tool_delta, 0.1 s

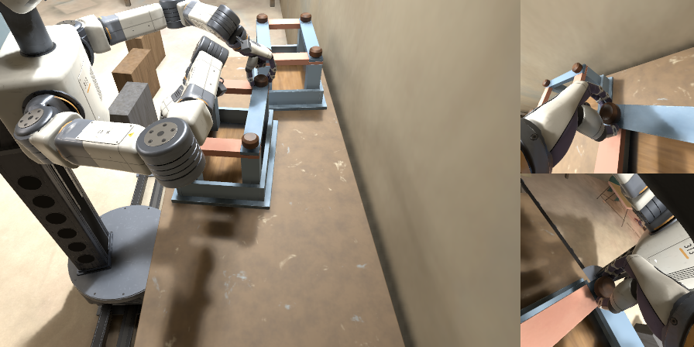R -209 603 702, 0 100 -1, -90 0 -44, 40, tips 15 19 125, 24 74 126, 6 74 126, -10 40 66, -21 39 59. L -4 603 974, 0 100 0, -89 0 -46, 43, tips 15 -17 124, 24 -76 125, 6 -76 125, -10 -40 66, -21 -39 60. Camera 821, -1 73 68, 100 1 0

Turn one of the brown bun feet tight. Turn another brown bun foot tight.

R499500500500500504486t501505498i500499499m500499498r500501498l500501498 L500500500500500503491t500496500i500505500m500505500r500499500l501500500
